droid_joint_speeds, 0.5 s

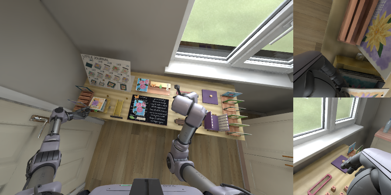R joints 4 -11 138 138 102 -118, 455 -232 1152, 42 8 -90, 18 -98 0, 96, tips 15 -12 123, 26 105 124, 5 106 125, -16 106 122, -40 102 103. L joints 7 41 54 89 -65 95, 443 504 897, 69 -70 -20, 20 -8 98, 0, tips 15 -41 124, 21 -53 126, 5 -53 125, -12 -43 55, -28 -40 51. Torso joints 715. Base. Camera 216 0 1722, 37 0 -93, 1 -100 0

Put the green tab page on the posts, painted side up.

[0.00, 0.00, 0.00, 0.00, 0.00, 0.00, 0.00, 0.000, 0.000, 0.000, 0.000, 0.000, 0.000, 0.000, 0.000, 0.000, 0.000, 0.000, 0.000, 0.000, 0.000, 0.000, 0.04, -0.02, -0.08, -0.01, -0.02, -0.06, 1.00, 0.000, 0.000, 0.000, 0.000, 0.000, 0.000, 0.000, 0.000, 0.000, 0.000, 0.000, 0.000, 0.000, 0.000, 0.000, 0.000, 0.000, 0.000, 0.000]
